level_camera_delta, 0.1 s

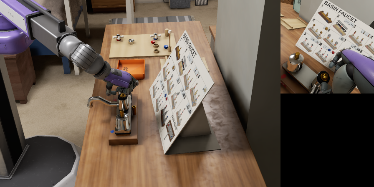R -92 703 1128, 1 98 19, 99 -4 17, 22, tips 17 19 106, 16 77 106, 7 34 82, -8 30 73, -17 31 64. Camera 824, -2 53 85, 100 4 0

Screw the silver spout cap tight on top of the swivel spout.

R500491500500500500501t500500500i500500500m499501504r499501504l500501506
